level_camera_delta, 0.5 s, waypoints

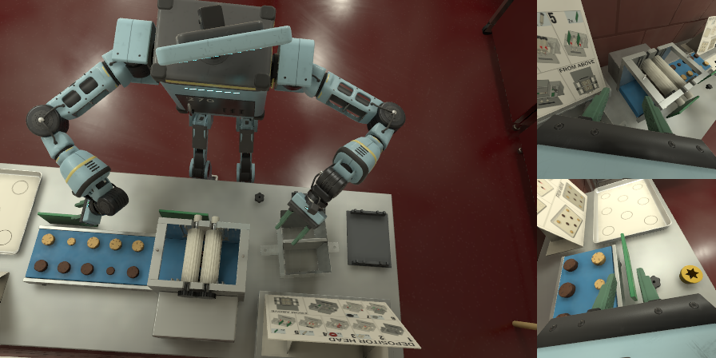R -557 1344 451, -76 65 4, 5 0 100, 36. L 144 1177 342, -57 58 -58, -71 0 70, 58. Base. Camera 1506, 7 91 40, 100 -7 0

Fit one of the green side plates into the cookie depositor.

R430558504500500500500 L501500500500500500500 B500500500
